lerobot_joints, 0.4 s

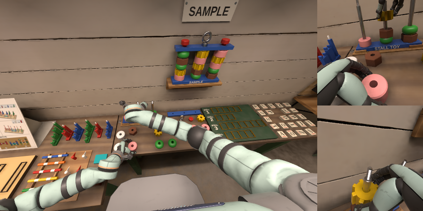R joints 51 2 -54 78 29 -110 161, 533 68 130, 44 37 -82, 65 -76 1, 47, tips 13 10 105, 18 71 106, 4 68 106. L joints 13 47 -63 124 5 -73 141, 339 119 19, 24 -53 -82, -91 -42 0, 61, tips 13 -2 105, 18 -76 105, 3 -76 106. Torso joints 353. Base. Head -6 46. Camera 89 -6 633, 67 -7 -74, -10 -99 0
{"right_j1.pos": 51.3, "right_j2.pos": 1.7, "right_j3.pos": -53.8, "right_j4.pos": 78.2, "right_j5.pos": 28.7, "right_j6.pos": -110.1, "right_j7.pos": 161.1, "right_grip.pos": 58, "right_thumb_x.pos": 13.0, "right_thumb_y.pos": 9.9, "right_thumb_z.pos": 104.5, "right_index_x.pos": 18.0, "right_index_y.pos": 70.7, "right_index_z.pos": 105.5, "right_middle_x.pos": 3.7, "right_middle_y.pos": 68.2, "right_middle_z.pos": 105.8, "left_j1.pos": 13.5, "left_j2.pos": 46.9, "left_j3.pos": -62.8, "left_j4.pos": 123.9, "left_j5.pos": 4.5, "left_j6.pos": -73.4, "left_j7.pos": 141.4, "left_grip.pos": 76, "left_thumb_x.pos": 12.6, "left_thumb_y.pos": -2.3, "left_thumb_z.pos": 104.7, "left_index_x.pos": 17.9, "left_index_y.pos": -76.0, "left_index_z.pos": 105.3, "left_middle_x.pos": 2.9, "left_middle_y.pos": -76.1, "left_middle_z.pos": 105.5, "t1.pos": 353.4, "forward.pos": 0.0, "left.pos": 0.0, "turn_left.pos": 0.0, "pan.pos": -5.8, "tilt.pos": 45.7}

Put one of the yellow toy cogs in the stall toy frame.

{"right_j1.pos": 50.3, "right_j2.pos": 1.7, "right_j3.pos": -56.8, "right_j4.pos": 74.5, "right_j5.pos": 26.0, "right_j6.pos": -104.6, "right_j7.pos": 161.8, "right_grip.pos": 40, "right_thumb_x.pos": 14.7, "right_thumb_y.pos": 31.9, "right_thumb_z.pos": 100.6, "right_index_x.pos": 17.7, "right_index_y.pos": 57.5, "right_index_z.pos": 104.4, "right_middle_x.pos": 3.8, "right_middle_y.pos": 57.8, "right_middle_z.pos": 103.5, "left_j1.pos": 13.5, "left_j2.pos": 47.0, "left_j3.pos": -62.8, "left_j4.pos": 124.0, "left_j5.pos": 4.6, "left_j6.pos": -73.5, "left_j7.pos": 141.4, "left_grip.pos": 76, "left_thumb_x.pos": 12.4, "left_thumb_y.pos": -2.4, "left_thumb_z.pos": 104.7, "left_index_x.pos": 17.8, "left_index_y.pos": -76.5, "left_index_z.pos": 105.3, "left_middle_x.pos": 2.9, "left_middle_y.pos": -76.3, "left_middle_z.pos": 105.6, "t1.pos": 353.3, "forward.pos": -0.1, "left.pos": -0.1, "turn_left.pos": 0.0, "pan.pos": -5.8, "tilt.pos": 45.7}
